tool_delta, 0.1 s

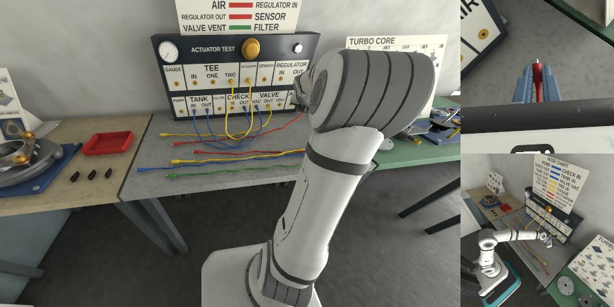R 350 346 660, 42 72 56, 80 -1 -59, 12. Base. Camera 1278, 0 69 72, 100 0 0

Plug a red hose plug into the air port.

R506490506513500486488 B500500500
